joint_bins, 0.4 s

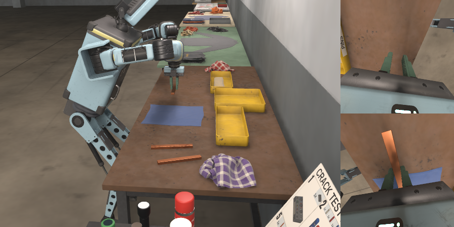R joints 128 15 -104 110 -81 76 2, 399 -8 89, -1 1 -100, 100 0 -1, 20. L joints 120 68 -79 136 102 -99 -22, 351 281 164, 1 0 -100, -100 0 -1, 27. Torso joints 416. Base. Camera 625 -1955 701, -12 92 -37, 99 12 -1

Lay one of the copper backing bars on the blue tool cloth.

128 128 128 128 128 128 128 1 128 128 128 128 128 128 128 62 128 119 74 128
